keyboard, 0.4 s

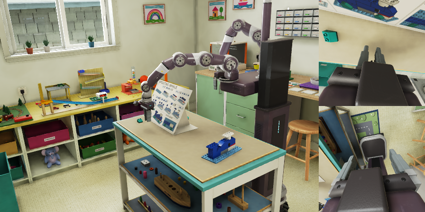R 451 566 2168, 0 100 0, 85 0 53, 94. L -111 660 1773, 0 100 0, 50 0 -87, 21. Base. Camera 731, -2 31 95, 100 5 0

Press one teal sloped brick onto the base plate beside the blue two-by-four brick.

B 91 0 0.0
